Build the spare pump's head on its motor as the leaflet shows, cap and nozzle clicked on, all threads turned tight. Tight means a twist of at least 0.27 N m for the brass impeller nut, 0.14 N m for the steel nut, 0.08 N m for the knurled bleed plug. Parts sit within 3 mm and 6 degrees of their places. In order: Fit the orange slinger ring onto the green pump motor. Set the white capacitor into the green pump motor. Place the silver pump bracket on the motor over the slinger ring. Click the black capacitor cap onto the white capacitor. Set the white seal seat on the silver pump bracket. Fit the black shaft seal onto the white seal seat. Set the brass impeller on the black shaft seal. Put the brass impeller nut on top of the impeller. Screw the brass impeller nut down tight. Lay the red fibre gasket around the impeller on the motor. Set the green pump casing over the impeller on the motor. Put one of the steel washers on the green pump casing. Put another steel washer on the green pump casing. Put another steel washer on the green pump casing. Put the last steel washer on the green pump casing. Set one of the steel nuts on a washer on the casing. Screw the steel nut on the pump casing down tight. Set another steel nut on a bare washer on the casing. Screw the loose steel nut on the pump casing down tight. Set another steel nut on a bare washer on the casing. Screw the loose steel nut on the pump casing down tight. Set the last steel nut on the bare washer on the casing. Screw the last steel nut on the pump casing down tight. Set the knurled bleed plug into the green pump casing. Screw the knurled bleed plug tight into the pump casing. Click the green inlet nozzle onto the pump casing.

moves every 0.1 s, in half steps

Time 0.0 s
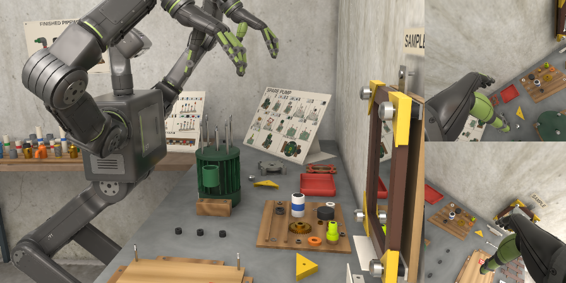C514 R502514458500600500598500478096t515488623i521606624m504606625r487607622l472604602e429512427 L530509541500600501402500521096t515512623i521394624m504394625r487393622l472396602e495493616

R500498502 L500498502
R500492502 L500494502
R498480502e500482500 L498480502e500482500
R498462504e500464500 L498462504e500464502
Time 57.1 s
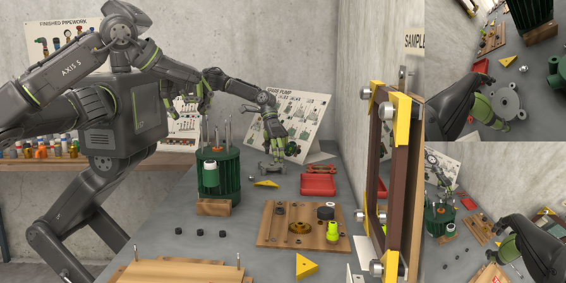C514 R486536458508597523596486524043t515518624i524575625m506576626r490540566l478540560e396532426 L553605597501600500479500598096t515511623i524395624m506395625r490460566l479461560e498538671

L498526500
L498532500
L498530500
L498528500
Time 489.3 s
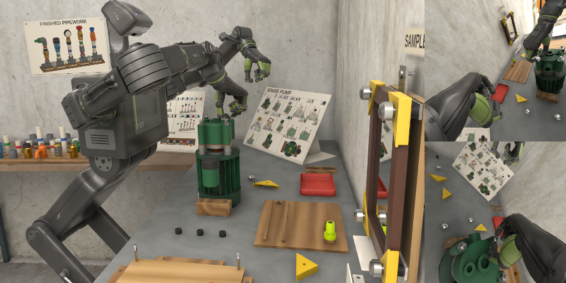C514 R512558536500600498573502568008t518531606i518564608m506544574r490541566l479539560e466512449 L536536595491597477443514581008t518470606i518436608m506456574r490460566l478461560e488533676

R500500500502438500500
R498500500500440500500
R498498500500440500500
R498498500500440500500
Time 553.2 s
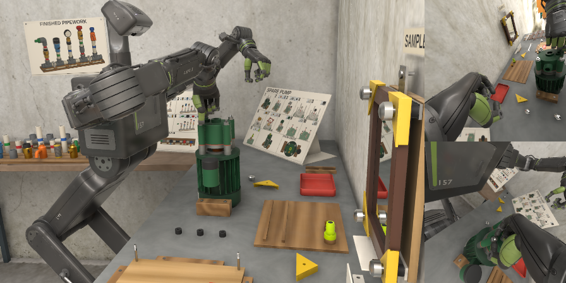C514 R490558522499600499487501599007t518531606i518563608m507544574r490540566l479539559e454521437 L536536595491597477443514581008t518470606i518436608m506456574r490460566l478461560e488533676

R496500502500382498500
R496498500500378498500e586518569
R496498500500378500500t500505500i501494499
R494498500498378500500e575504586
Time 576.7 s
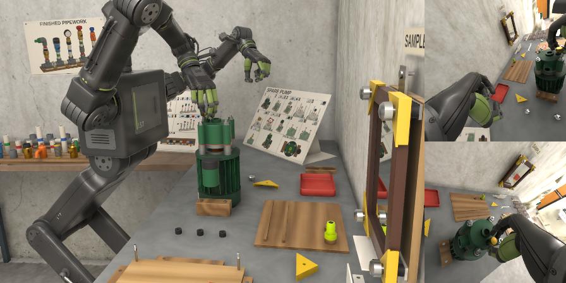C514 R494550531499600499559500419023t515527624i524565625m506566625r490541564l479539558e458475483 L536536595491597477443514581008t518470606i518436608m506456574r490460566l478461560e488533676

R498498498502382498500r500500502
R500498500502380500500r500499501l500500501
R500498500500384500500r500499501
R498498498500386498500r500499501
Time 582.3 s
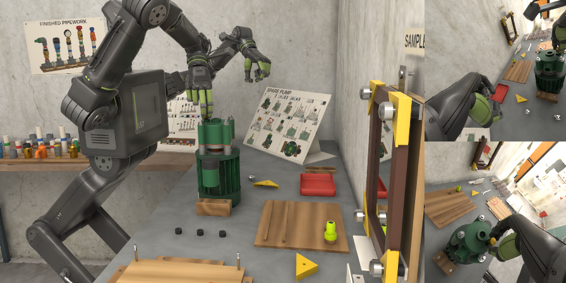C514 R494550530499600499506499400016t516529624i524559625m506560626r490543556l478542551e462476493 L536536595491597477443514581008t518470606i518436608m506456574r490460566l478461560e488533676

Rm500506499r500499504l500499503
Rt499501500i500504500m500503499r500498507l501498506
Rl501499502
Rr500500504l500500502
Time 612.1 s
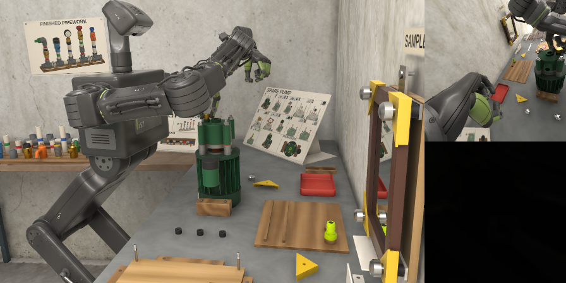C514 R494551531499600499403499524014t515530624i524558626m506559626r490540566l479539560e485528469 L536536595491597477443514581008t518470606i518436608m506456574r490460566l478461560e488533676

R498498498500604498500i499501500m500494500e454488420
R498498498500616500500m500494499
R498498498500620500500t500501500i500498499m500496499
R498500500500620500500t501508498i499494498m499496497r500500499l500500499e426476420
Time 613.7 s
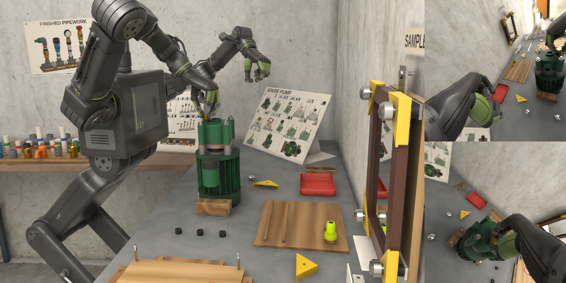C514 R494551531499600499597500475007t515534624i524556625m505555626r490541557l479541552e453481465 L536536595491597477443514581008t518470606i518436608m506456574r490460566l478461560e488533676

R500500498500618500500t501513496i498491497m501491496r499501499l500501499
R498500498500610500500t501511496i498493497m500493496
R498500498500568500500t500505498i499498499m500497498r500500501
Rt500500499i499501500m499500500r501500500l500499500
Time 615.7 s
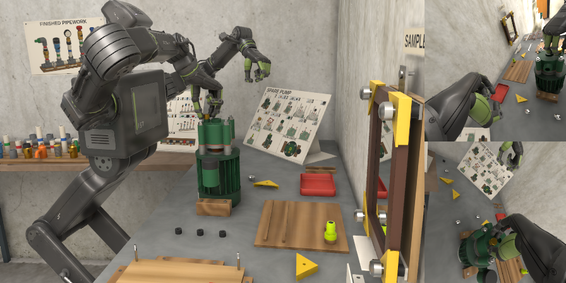C514 R494551531499600499574501567023t515528625i524566625m506566625r490540566l478539559e452504442 L536536595491597477443514581008t518470606i518436608m506456574r490460566l478461560e488533676

R500500498500404500500
R500500498500400498500
R498500498500394498500
R498498498500390500500
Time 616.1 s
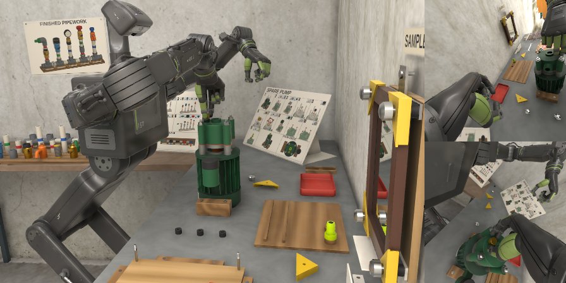C514 R494552531499600499510501600023t515528625i524566625m506566625r490540566l478539559e461519442 L536536595491597477443514581008t518470606i518436608m506456574r490460566l478461560e488533676

R498498498500386500500
R496500498500382498500e576526576
R496500500500380498500t500502500i500498500
R496498498500380498500t500506500i500495500m500496501e563500591
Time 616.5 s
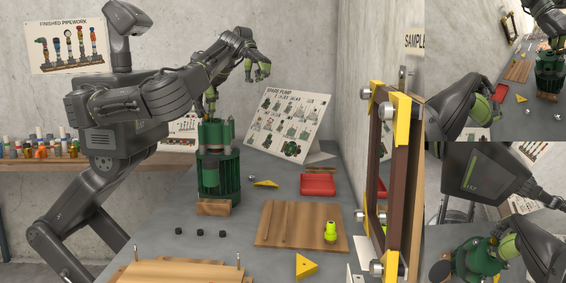C514 R494551531499600500431500572023t515528625i524566626m506566625r490540566l478539559e477527457 L537536595491597477443514581008t518470606i518436608m506456574r490460566l478461560e488533676

R498500498498382498500t500506500i500495500e553488593
R498500498498412498500t500506500i500494500m500495500
Rt500506500i500494500m500494500
R498500496498522498500t500506500i500494500m500494500
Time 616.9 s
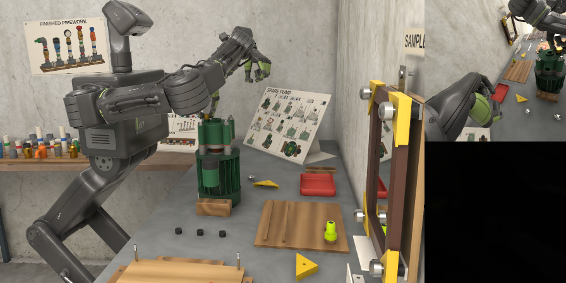C514 R494551532499600500402499520013t515533625i524560626m506562626r490540566l478539559e485526470 L537537595491597477443514581008t518470606i518436608m506456574r490460566l478461560e488533676

R496502496498576498500i500493500m500495500e469490444
R496502496498608500500t500502499i500493500m500494500
R496502498500618500500i499493499m500493499
R498500500500622500500t501504499i499496499m500496499e429482416
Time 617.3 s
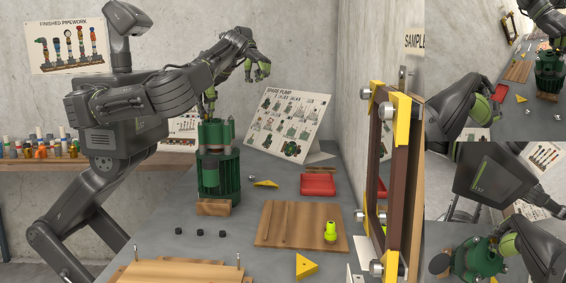C514 R494552531500600499436501576005t514534625i525553627m506556627r490540566l478539559e475525455 L536536595491597477443514581008t518470606i518436608m506456574r490460566l478461560e488533676

R498500500500622500500t502517495i498493497m500495496r500500499l501500499
R498500500502616500500t503526491i497489495m499491494r500500497l501500497e421454438
R498498500502610500500t504531487i496486494m499487493
R498498504502606500500t503528488m499486492r500500497
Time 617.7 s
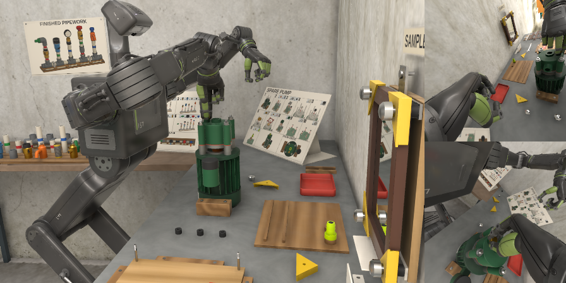C514 R494552530499600498505502600000t515539624i526552625m506556626r490540564l479539558e459516442 L536536595491597477443514581008t518470606i518436608m506456574r490460566l478461560e488533676

R498498508504602498500i495489495m500486492r500500497l501501498
R501496516506598498500m500485493r500500497l501501498
R505492520510598497500t504518492r500500497l501501498e465418524
R509490520508596494500i500501501m499490495r500500497l500500498
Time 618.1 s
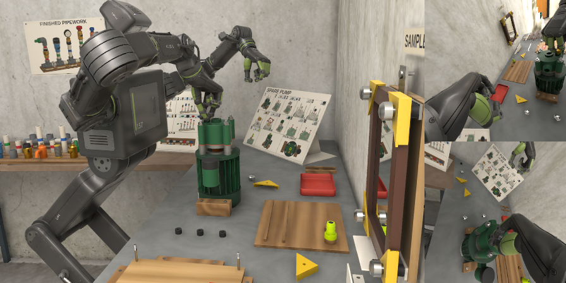C514 R493553528496600497569505572000t512549621i521539620m506551624r490540561l479540555e450501443 L536536593491597477444514581008t518470606i518436608m506456574r490460566l478461560e488533676

R505490516502598492500l500500498
R505492514500602494500r500501498l500500498
R507492514500608496500r500501498l500501498e508406608
R511492511500614496500e509412628
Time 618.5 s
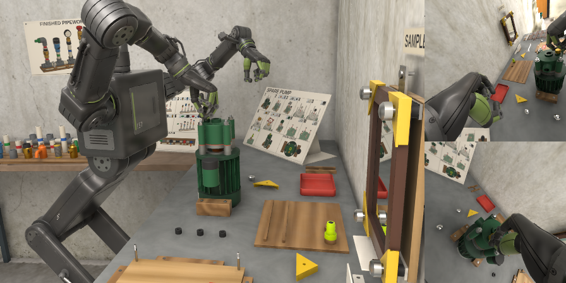C514 R492552529498600499600502497000t512546622i520537619m506552624r490541558l479540553e450483459 L536536594492597477443514581008t518470606i518436608m506456574r490460566l478461560e488533676

R515492509500616496500r499501499e511428634
R516494507500620496500l500501499e513446633
R516494505500622498500r499502499e517466625
R516494501500620498500
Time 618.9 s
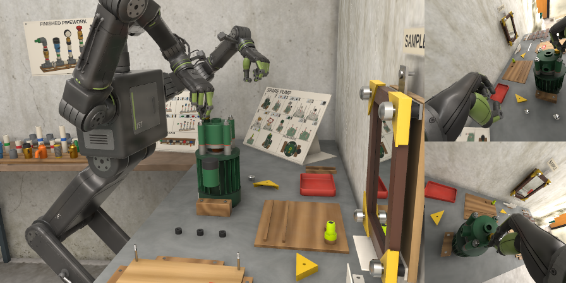C514 R492551531498600500563501422000t511547622i520537619m506554625r490542556l478542551e453472485 L535536595492597477443515581008t518470606i518436608m506456574r490460566l478461560e488533676

R518494499498614498500m499489494e546516570
R518494497498578496500e546526532
hold
R518496493500508496500
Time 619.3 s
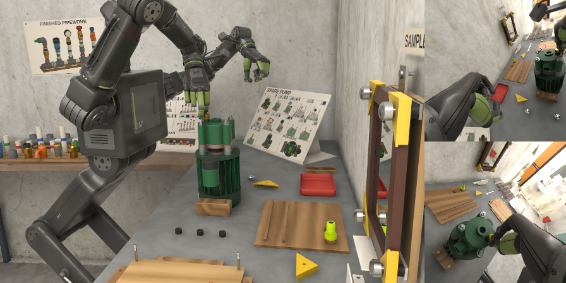C514 R492551532499600500513500401000t511548621i520536619m506554625r490543556l478542551e460474494 L536536595491597477443515581008t518470606i518436608m506456574r490460566l478461560e488533676

Ri501504502
R516498491
R514498491t507517492
R508498496t507515493i501505503m500489494e504504500
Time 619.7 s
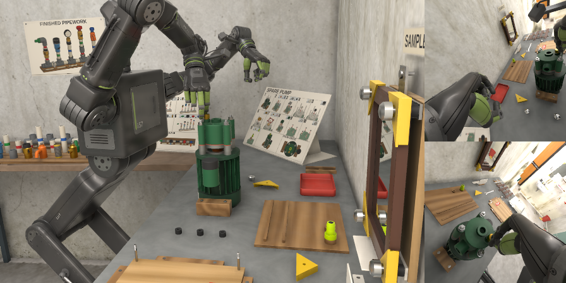C514 R492551532499600500512500401000t510549621i520536618m506555625r490543556l478542551e460474494 L536536595492597477443515581008t518470606i518436608m506456574r490460566l478461560e488533676

R502498498t507514494e508506498
R498496500m500490495e510508497
R494492502t506512495e508506500
R492486500
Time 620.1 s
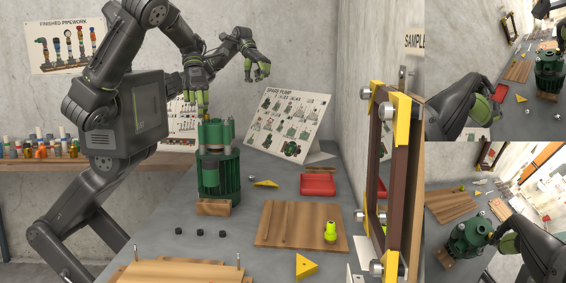C514 R491550533499600500512500401000t512550621i520540621m507556626r490543556l478542551e462476493 L536536595491597477443514581008t518470606i518436608m506456574r490460566l478461560e488533676

R494476498t505511495i501502501
R496470500500500500500t504503498i502507502m499495496r500500502l501499501e480484507
R498468500t503487502i503516504m500505498r500498506l501498505e471478514
R498478498t503475504i503526505m500513500r500498505e477482511
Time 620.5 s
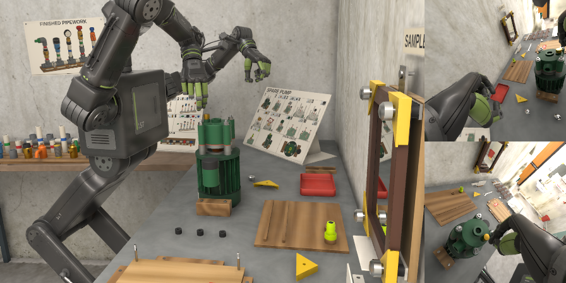C514 R491544533499600500512500401000t512549620i521544621m506558624r490541559l479540554e458473493 L536536595491597477443514581008t518470606i518436608m506456574r490460566l478461560e488533676

Rt503473504i503526504m500513500r500498507
Rm500510501l500500502
Ri500508500r500500504l500500502
Rr500500502
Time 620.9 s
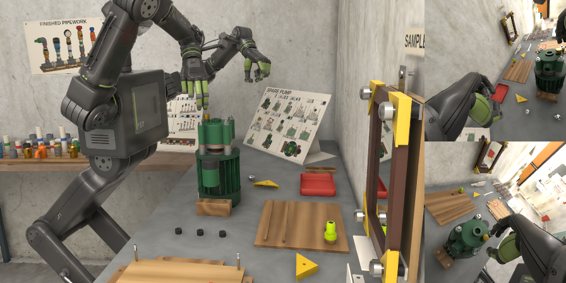C514 R491544533499600499512500401031t515524624i524569625m506570625r490540565l478540557e456472494 L536536595491597477443514581008t518470606i518436608m506456574r490460566l478461560e488533676

Rl500500502
hold
hold
Rl501499501
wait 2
R513504489500456500500t500502500i500499500m500499500
R525510483500414500500t500510498i499496499m500495498r500500498l500500498
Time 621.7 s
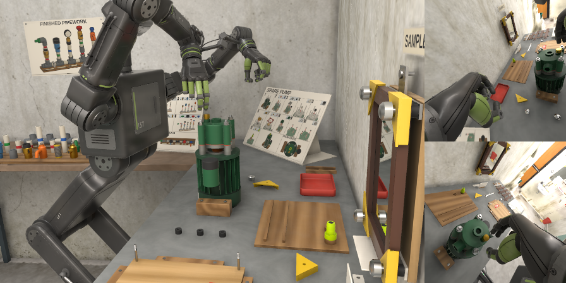C514 R492544532499600499523499403032t515523624i524570625m506570625r490540566l479539559e456472491 L536536595491597477443514581008t518470606i518436608m506456574r490460566l478461560e488533676

R517514485500396500500t500503500i500499500m500498500r500501500l501500500
R506516494500396498500t501510498i499495499m500495498r500501498l500500498e495526414
R500518498500404498500t500500501i500500501m500500501r500500501l500500501e494530418
R498518500500418500500t501509498i500495499m500495499r500500498l500500499e496536424
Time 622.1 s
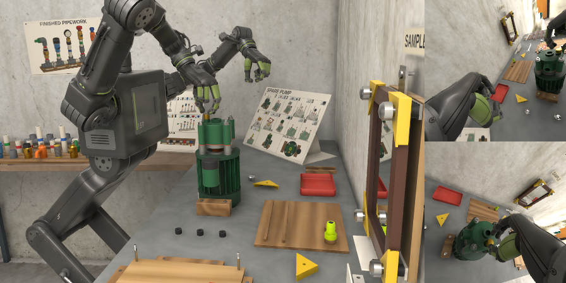C514 R494548530500600499583500445019t516532623i523566625m506566624r490541565l479539558e456478473 L536536595491597477443514581008t518470606i518436608m506456574r490460566l478461560e488533676

R498516500500446500500t499498501i500501501m500500501r500500501l500500501e501528450
R498512500500472500500t500505499i500497499m500497499r500500499l500500499
R500508498t500502500i500499500m500499500r500500498l500501499
Rt500505499i500497499m500497499l501501498
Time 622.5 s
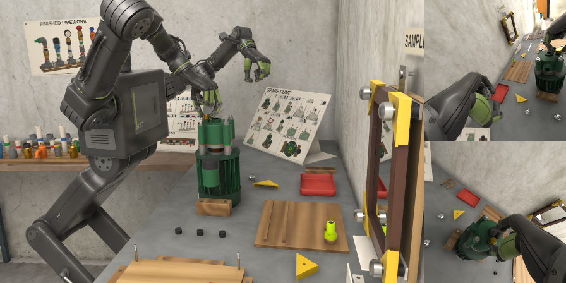C514 R494551531499600499595500469017t516532623i523564625m506564624r490540564l478539558e456482466 L536536595491597477443514581008t518470606i518436608m506456574r490460566l478461560e488533676

Rt500506499i500497500r500501498l501501498
Rt500508498m500497499r500501498
Rt501509498i500497500m500497500l500500499
Rt501510497i500496499m500497499r500500498l500500499
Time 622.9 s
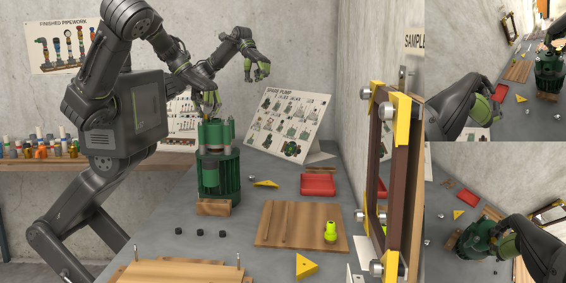C514 R494551531499600499595500469012t516534623i524561625m506561624r490541561l479540555e456482466 L536536595491597477443514581008t518470606i518436608m506456574r490460566l478461560e488533676

Rt501511497i499495499m500496500l500500499
Rt501513496i499495498m500496498l500500499
Rt501514496i499495499m500495499r500501499l500500499
Rt501516495i499494498r500501499l500500499
R500498498500502500500t501517494i499493498m499495498r500501498
R502498498500516500500t501518494m499494498l500501499
R502500496500536500500t502519493i499491497m499492497
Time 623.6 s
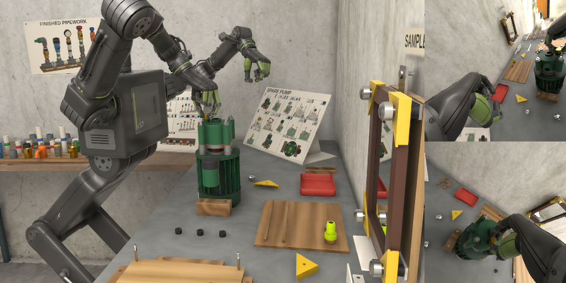C514 R494551531499600499592500462011t515534624i523560625m506559624r490542559l478541554e456482467 L536536595491597477443514581008t518470606i518436608m506456574r490460566l478461560e488533676

R502500496500568500500t502520493l500501499
R502500496500590500500t503521492m500492496r500500499
R502498496500566498500t505522491i498491497l501500499
R500498494500528498500t508523491m500491496r500501499
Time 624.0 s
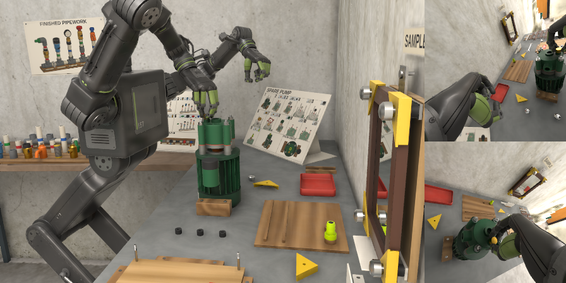C514 R494551531500600499566500425009t510535623i524558624m506560624r490542558l478541553e459477480 L536536595491597477443515581008t518470606i518436608m506456574r490460566l478461560e488533676

Rt510524491i498492497m500489495r500501499l500500499
Rt511525490i498491497
Rt508520493i498493497m500491496
Rt502507498i499498499m500497499
Rt499499500i500501500m500501500
Rt500497500i500503500m499503500
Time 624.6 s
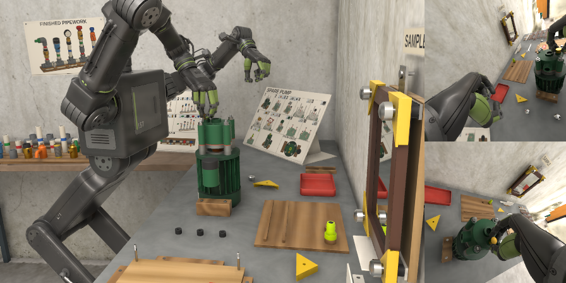C514 R494551531500600499564499423011t510533623i524559624m506560624r490543557l478541552e459477481 L536536595491597477443514581008t518470606i518436608m506456574r490460566l478461560e488533676

Rt500497500i500504500m499504500
hold
Ri500501500
hold
R498496500
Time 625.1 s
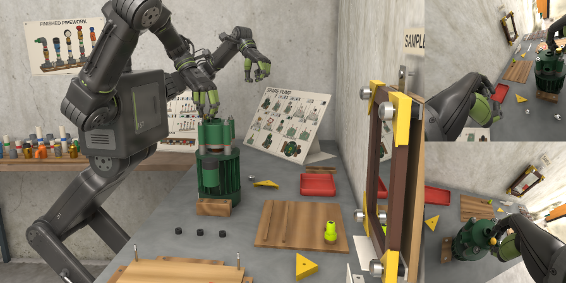C514 R494551530500600499564499423018t510530623i524562624m505564624r490543557l478541552e459477481 L536536595491597477443514581008t518470606i518436608m506456574r490460566l478461560e488533676

R498484498
R502468496t501494500i500506500m501505500r500499502l501500501
R519456479500496500500t503494501i500507501r500498504l501498503
R538454460500492500500t504494501m501505501r500500504l500499503e482504459
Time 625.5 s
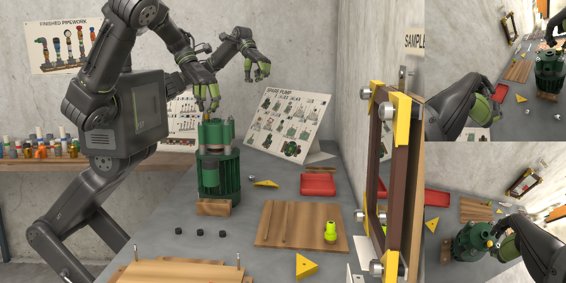C514 R496545529500600499565499424026t511526624i524566624m506567624r490542559l478541553e457476478 L536536595491597477443514581008t518470606i518436608m506456574r490460566l478461560e488533676

R561468435500488500500i500503501m500503501r500500504l501497503e487518443
R580484420500482500500i500502500r499500503l501498503e494532432
R587498411500480500500t501499500l501499503e500542430
R587504411500478500500r500500502l500500502e500546434
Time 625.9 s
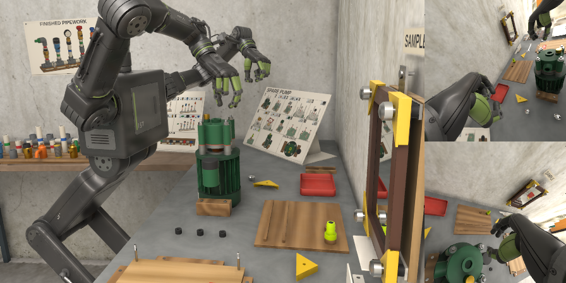C514 R511541513499600499573500432031t514524624i524570625m506570625r490541563l479538557e455482464 L536536595491597477443514581008t518470606i518436608m506456574r490460566l478461560e488533676

R585516413500474498500r500500502e501550438
R582528417500472498500t501500500l500500501e501552444
R580544420500472498500r500499501e505556450
R576556424500472498500r500499501l500501501
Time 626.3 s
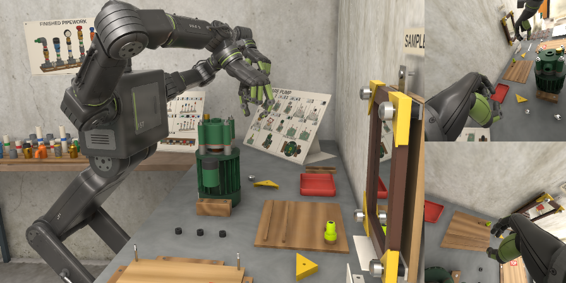C514 R529547495498600499585501447032t515523624i524570625m506570625r490541565l479538558e455493452 L536536595491597477443514581008t518470606i518436608m506456574r490460566l478461560e488533676

R570570428500472498500
R566576432500474498500
R563582436500474498500
R563582438500476498500e515558481
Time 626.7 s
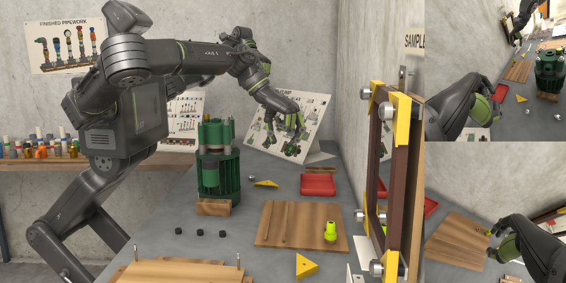C514 R542561481498600499593502463032t515523624i524570625m506570625r490540566l478539559e458508445 L537536595491597477443514581008t518470606i518436608m506456574r490460566l478461560e488533676

R561582439502476498500e519556489
R563582438502476498500e524560495
R563584438500478498500
R561582441500482498500
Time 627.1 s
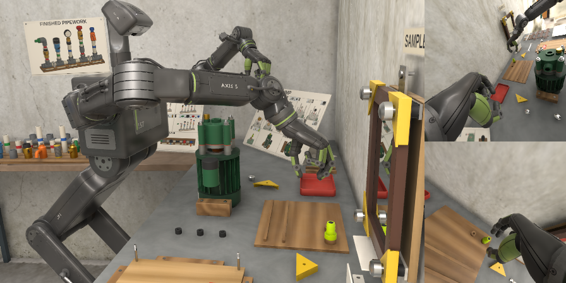C514 R557582466497600499598502482032t515523624i524570625m506570625r490540566l478539559e463520443 L537536595491597477443514581008t518470606i518436608m506456574r490460566l478461560e488533676

R549572451500486496500
R536560466500490496500
R521548483
R508534494502498498500
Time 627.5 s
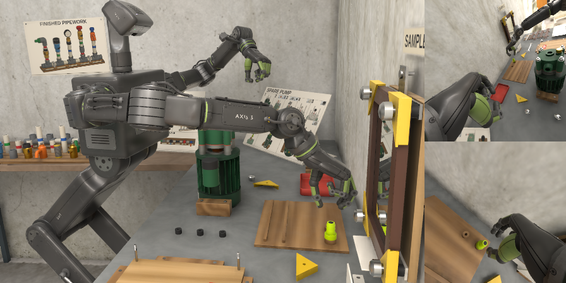C514 R565596458498600499599502490032t515523624i524570625m506570625r490540566l478539559e468532446 L537536595491597477443514581008t518470606i518436608m506456574r490460566l478461560e488533676

R500518498
hold
hold
R498498500
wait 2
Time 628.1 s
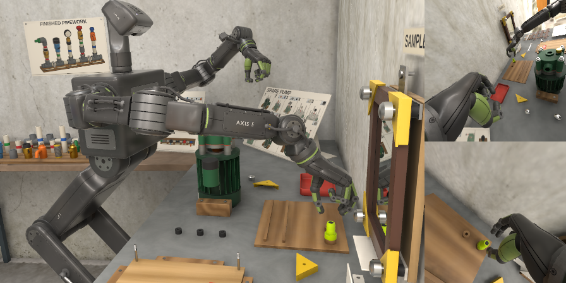C514 R565598458499600499600501490032t515523624i524570625m506570625r490540566l478539559e468533446 L537536595491597477443514581008t518470606i518436608m506456574r490460566l478461560e488533676

hold
hold
hold
R496496500
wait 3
R498512500
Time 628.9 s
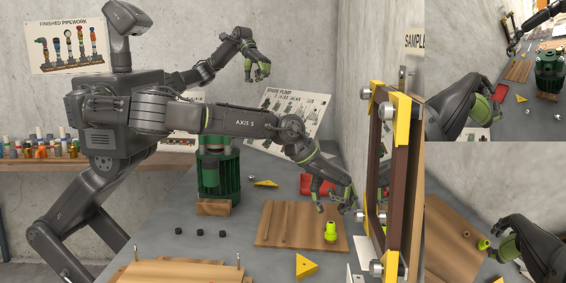C514 R565598458499600499600501490032t515523624i524570625m506570625r490540566l478539559e468533446 L537536595491597477443514581008t518470606i518436608m506456574r490460566l478461560e488533676

R498528500e508510506
R498534500
R498530500500500500500
R496530498
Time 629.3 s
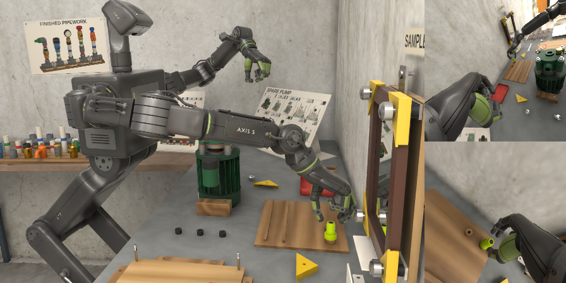C514 R565605458498600499600502491032t515523624i524570625m506570625r490540566l478539559e469536446 L537536595491597477443514581008t518470606i518436608m506456574r490460566l478461560e488533676

R498528498
R498524498
R498522500
R498512500
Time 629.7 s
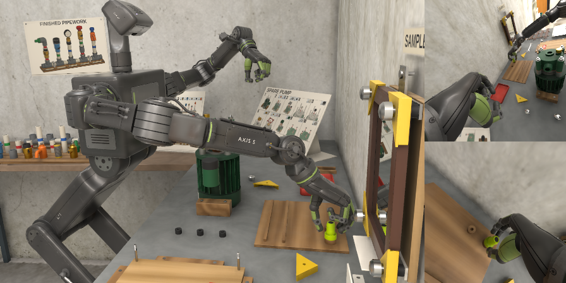C514 R565611458498600499600502490032t515523624i524570625m506570625r490540566l478539559e470539447 L537536595491597477443514581008t518470606i518436608m506456574r490460566l478461560e488533676

hold
hold
Rt500505500i499496500m500495500
R498498498
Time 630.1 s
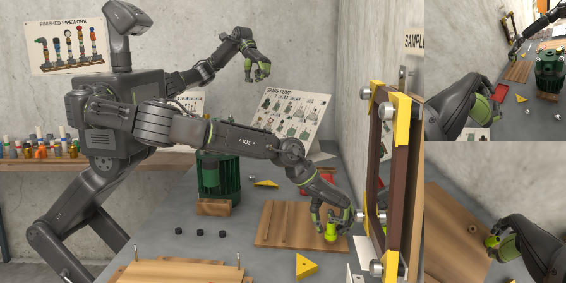C514 R565611458498600499600502490031t515524624i524570625m506569625r490540566l478539559e470539447 L537536595491597477443514581008t518470606i518436608m506456574r490460566l478461560e488533676

Rt500505500i500496500m500495500
Rt500504500i500496500m500495500
Rt500504500i500496500m500495500
Rt500504500i500496500m500495500
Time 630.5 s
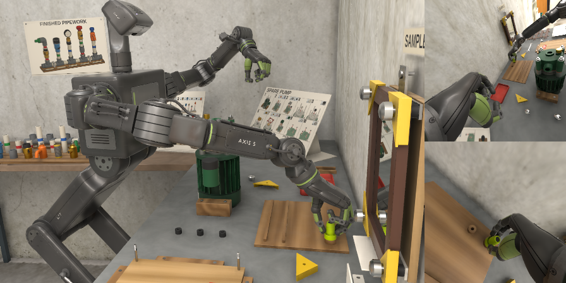C514 R565611458498600499600502490018t515530624i524564625m506562626r490540566l478539559e470539447 L537536595491597477443514581008t518470606i518436608m506456574r490460566l478461560e488533676

Rt500504500i500496500m500497500
Rt500499500i500496500m500500499
Ri500496500
Rt500502499i500501500m500498499
